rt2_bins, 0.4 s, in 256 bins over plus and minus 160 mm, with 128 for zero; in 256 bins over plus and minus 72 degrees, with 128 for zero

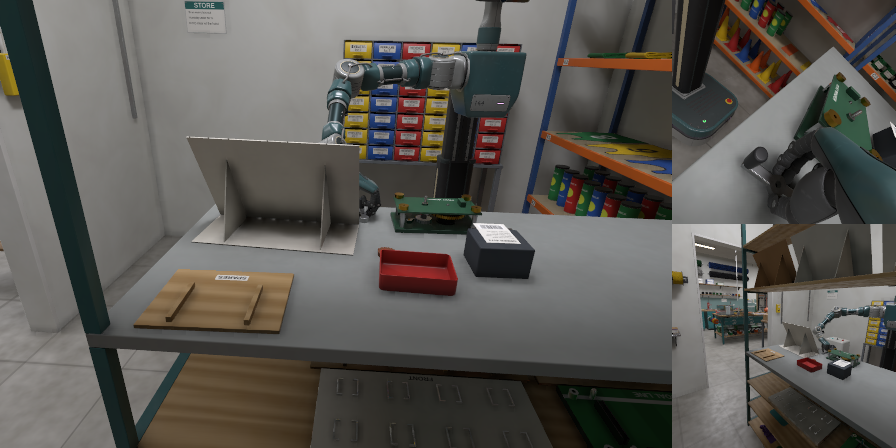R 404 -453 15, 1 0 -100, -4 100 -1, 17, tips 15 28 125, 24 62 125, 6 60 125, -10 41 66, -21 39 59. Base. Camera 1533 -607 455, -92 6 -39, 5 100 2

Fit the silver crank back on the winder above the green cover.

0 128 128 131 128 128 128 254 129 136 125 128 124 127 128 125 127 128 128 125 129 129 126 128 128 128
